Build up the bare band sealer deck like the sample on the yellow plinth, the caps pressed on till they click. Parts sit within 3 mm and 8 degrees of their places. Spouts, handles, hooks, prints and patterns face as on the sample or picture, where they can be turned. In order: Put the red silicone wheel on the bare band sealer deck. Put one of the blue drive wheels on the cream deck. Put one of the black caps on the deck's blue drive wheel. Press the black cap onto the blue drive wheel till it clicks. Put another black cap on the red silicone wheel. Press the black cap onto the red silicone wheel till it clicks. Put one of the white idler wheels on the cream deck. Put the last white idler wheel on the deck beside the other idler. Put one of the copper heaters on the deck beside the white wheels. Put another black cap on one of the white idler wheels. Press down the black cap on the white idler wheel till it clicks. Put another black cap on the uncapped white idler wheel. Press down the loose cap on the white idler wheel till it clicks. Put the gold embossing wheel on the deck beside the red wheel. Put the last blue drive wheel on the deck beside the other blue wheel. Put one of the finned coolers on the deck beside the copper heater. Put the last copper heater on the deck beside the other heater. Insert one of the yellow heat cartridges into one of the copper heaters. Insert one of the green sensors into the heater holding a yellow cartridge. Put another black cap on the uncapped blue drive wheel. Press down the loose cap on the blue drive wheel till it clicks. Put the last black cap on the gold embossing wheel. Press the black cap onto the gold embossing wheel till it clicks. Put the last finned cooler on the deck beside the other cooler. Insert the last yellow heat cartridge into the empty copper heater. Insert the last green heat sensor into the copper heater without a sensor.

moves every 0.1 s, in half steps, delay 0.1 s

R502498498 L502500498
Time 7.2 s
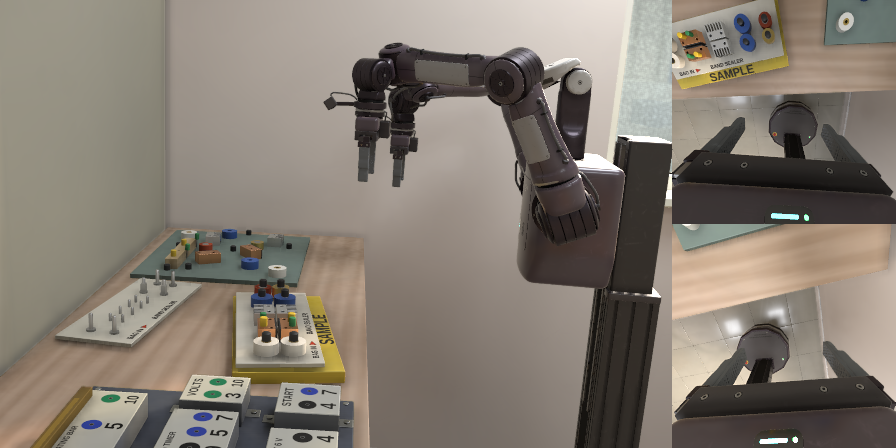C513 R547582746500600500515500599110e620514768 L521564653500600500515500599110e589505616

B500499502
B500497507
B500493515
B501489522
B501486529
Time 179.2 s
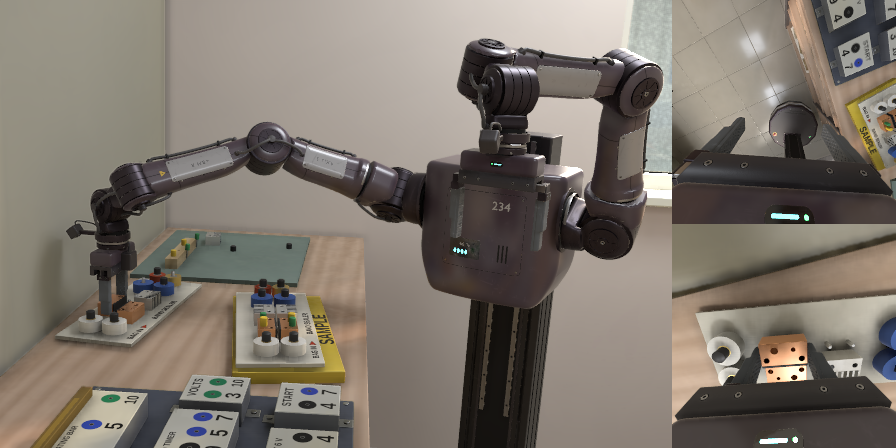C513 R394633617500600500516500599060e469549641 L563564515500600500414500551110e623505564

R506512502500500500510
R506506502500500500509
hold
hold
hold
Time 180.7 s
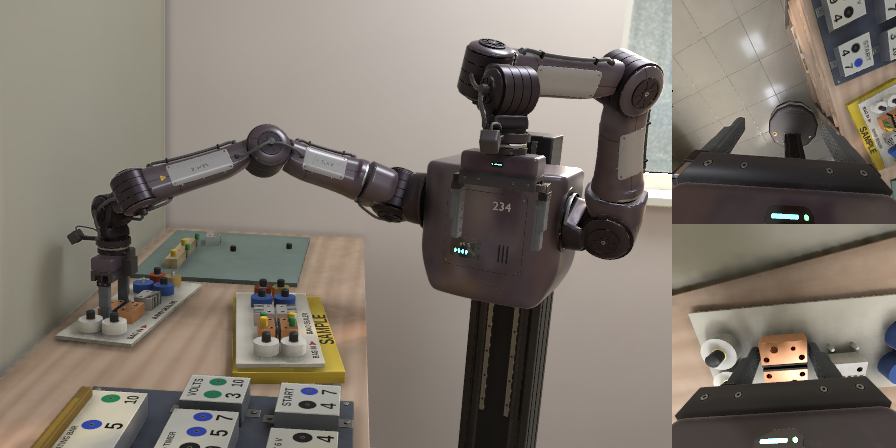C513 R394636617500600500516500599069e468550642 L563564515500600500414500551110e623505564

hold
hold
R504486502
R504470502
R504454500
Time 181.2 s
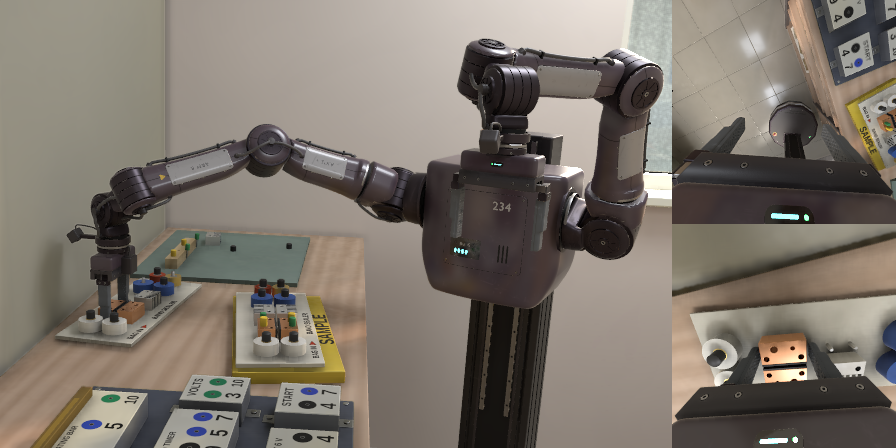C513 R394634617500600500516500599069e468550641 L563564515500600500414500551110e623505564

R504442504500500500460
R507434522500496500460
R509436546500492500460
R510452574500486500500
R514470595500478500463
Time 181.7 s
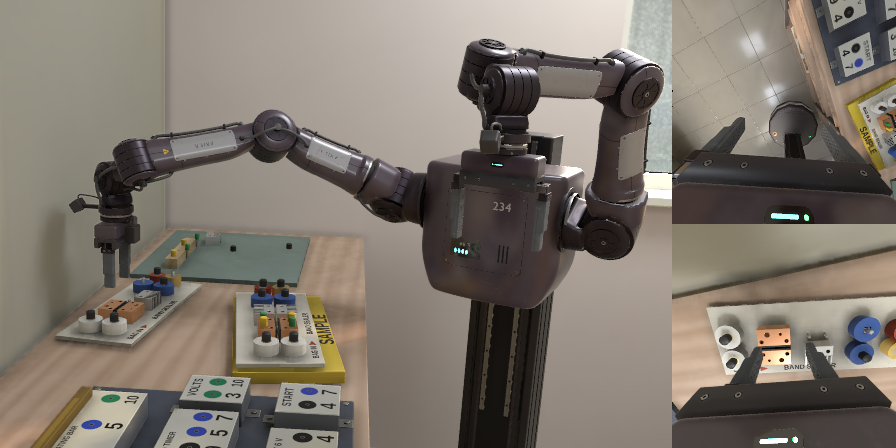C513 R394619623500600500511500599055e471542643 L563564515500600500414500551110e623505564

R516486605500474500500
R516494605500474500500
R514498605500474500500
R514498605500474500500
R516498605502474500500
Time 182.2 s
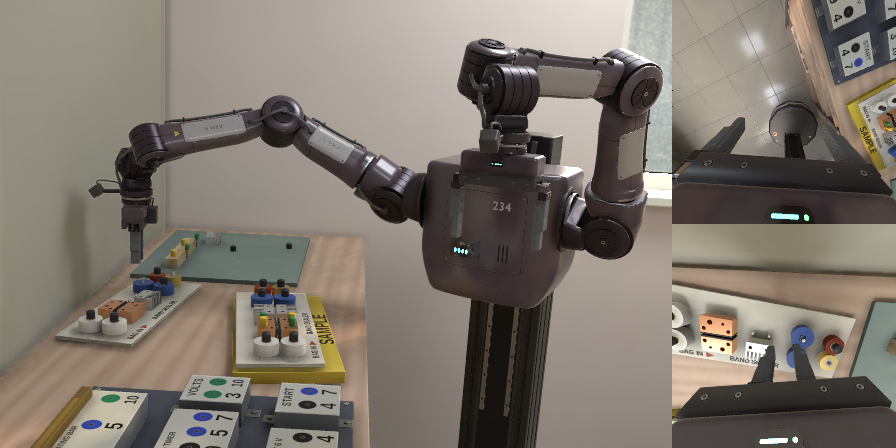C513 R397616652500600499487501599025e474536662 L563564515500600500414500551110e623505564

R516498605502474500500e516492539
R514496605500474502500
R514496605500474502500
R514498605502474500500
R514498605502476500500
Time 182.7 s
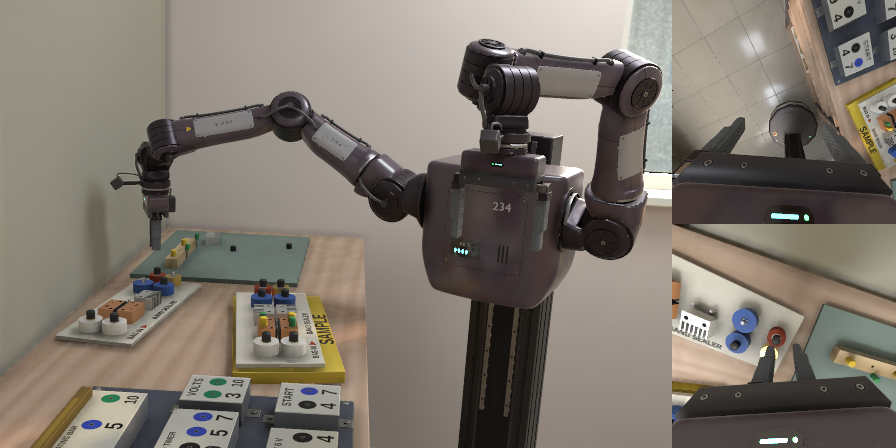C513 R400616681500600499463501593025e479535676 L564564515500600500414500551110e623505564

R512500603500474500500
R512504603500474500500
R514512595502480500500
R513520581502486502500
R509524552
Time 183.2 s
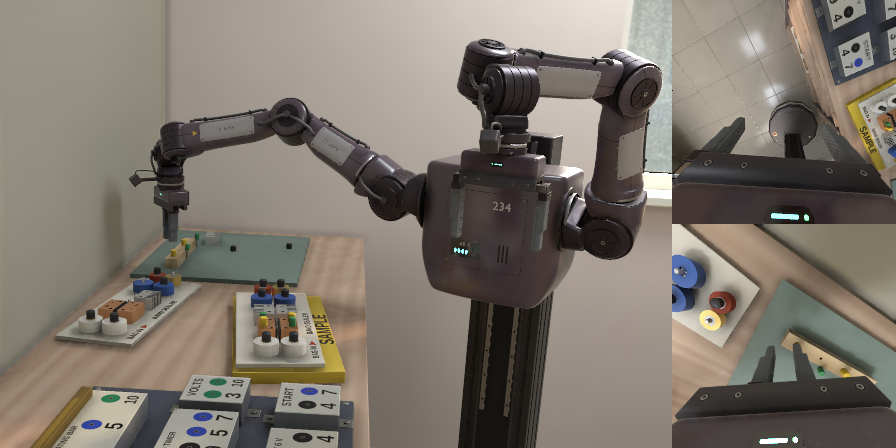C513 R403619709500600500443500582025e480538682 L563564515500600500414500551110e623505564

R505522524500498500500
R504512506
R504502500
hold
hold
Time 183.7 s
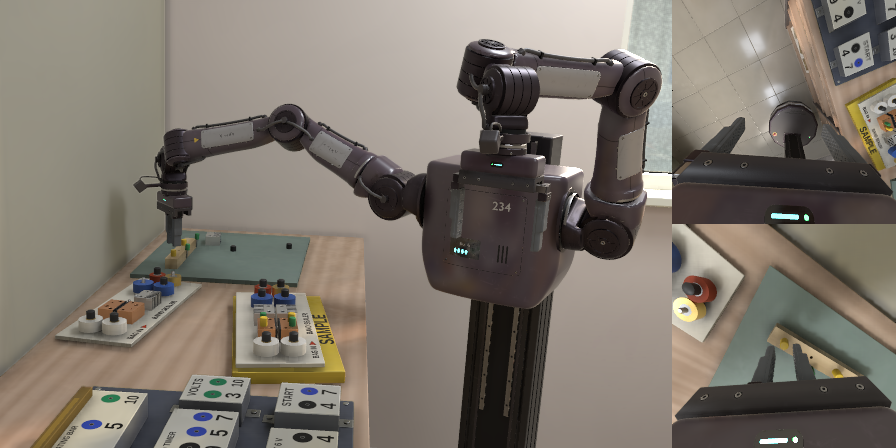C513 R403623713500600500442500581025e479542685 L563564515500600500414500551110e622505564

R504510502
R502522502
R502528500
R502526500
R504514500
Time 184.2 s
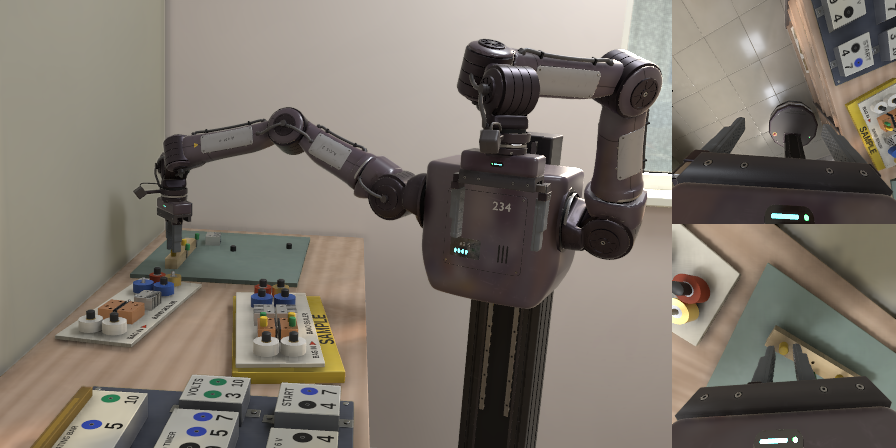C513 R403628714500600500442500581025e479544686 L563564515500600500414500551110e623505564

hold
hold
R504498500500500500496
hold
hold
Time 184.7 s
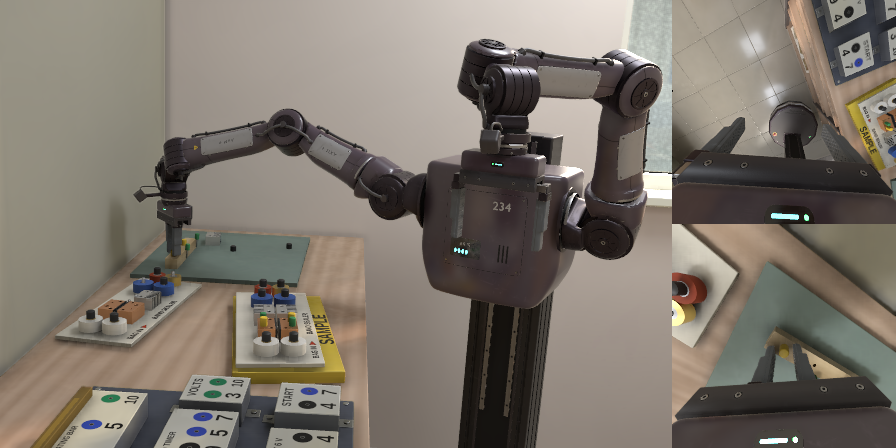C513 R403629713500600500442500581025e478545686 L564564515500600500414500551110e623505564

R504498502500500502496
R504496502500500502496
R504496500500500500496
R504498500500500500496
R504498500500500500496
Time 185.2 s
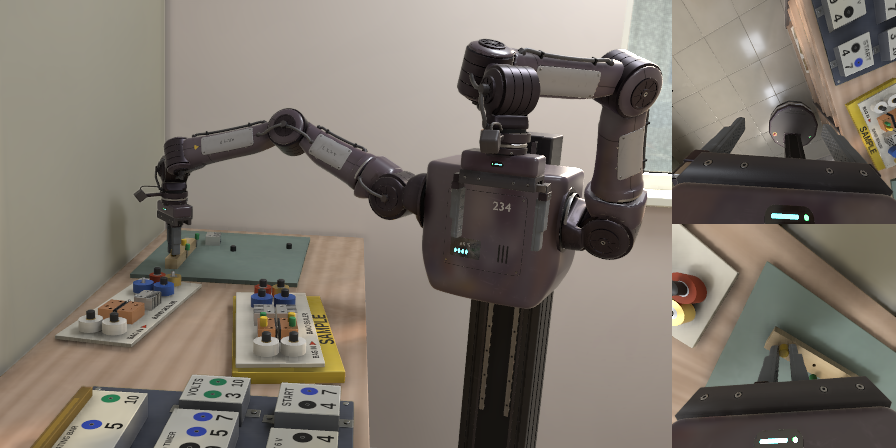C513 R403629714500600500442500581014e479544687 L564564515500600500414500551110e623505564

R504498500
R504498500500500500496
hold
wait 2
R502486502
R502472502
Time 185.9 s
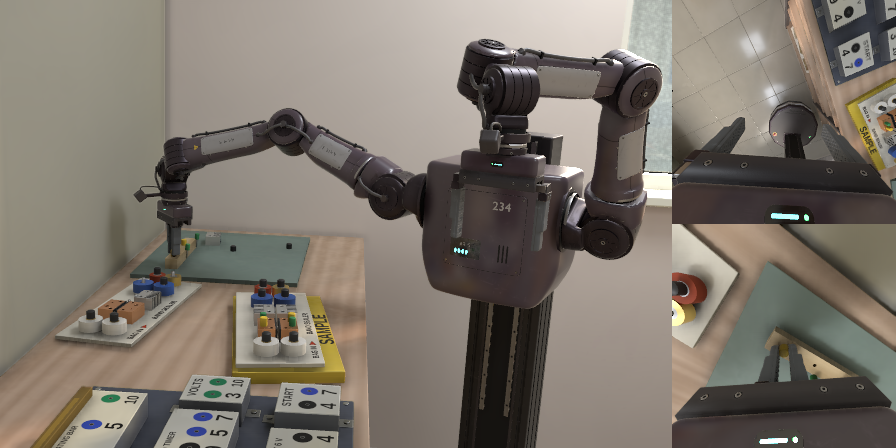C513 R403629713500600500442500581013e479544687 L563564515500600500414500551110e623505564

R504456500
R504444496
R503436482
R500438462
R494454432
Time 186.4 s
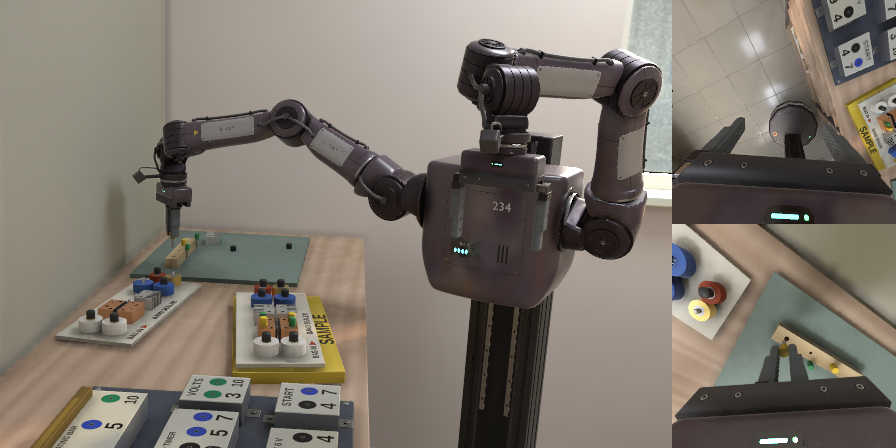C513 R403615711500600500442500581013e480539683 L563564515500600500414500551110e623505564

R491472410
R490486400e500478464
R490494398
R492496398
R492496398
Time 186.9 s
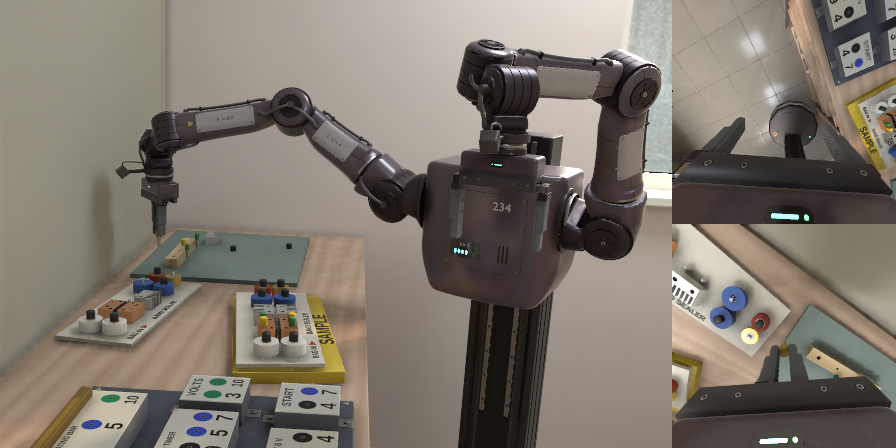C513 R400610685500600500442500581013e480532674 L563564515500600500414500551110e622505564

R490498398
R490498398
R490498398
R490498400
R490496400
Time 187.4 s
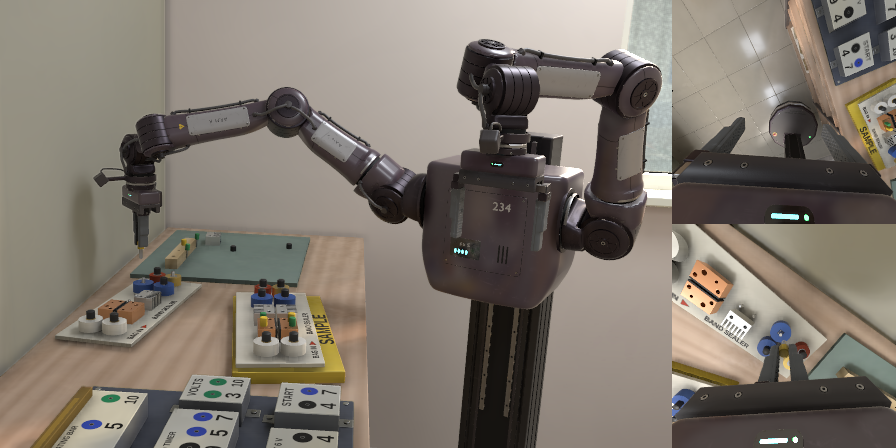C513 R396610657500600500442500581013e477531663 L563564515500600500414500551110e622505564

R490496398
R490498398
R490500400
R490506400
R490516406
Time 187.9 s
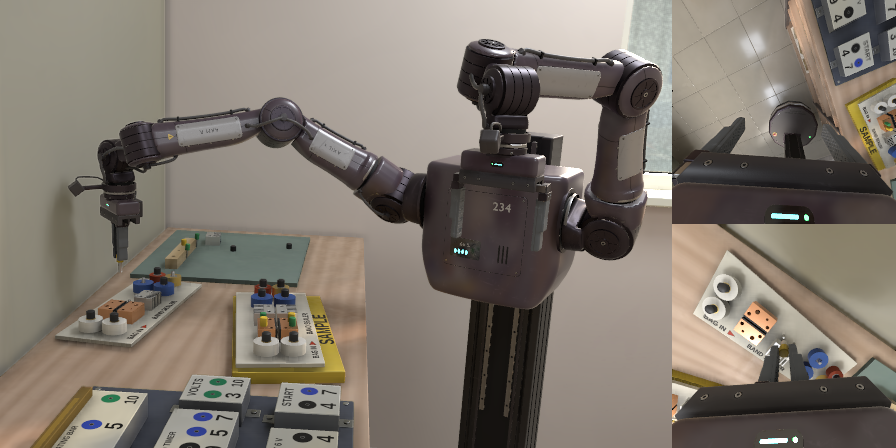C513 R393610628500600500442500581013e474536646 L563564515500600500414500551110e623505564

R494532430
R497542458
R501536482
R502526498
R504512502
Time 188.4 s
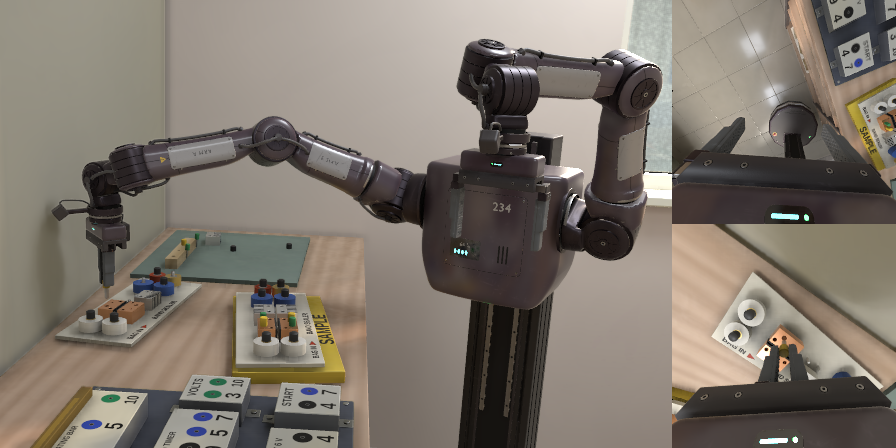C513 R391620614500600500442500581013e472544636 L563564515500600500414500551110e623505565

hold
hold
hold
R504502502
R504508504
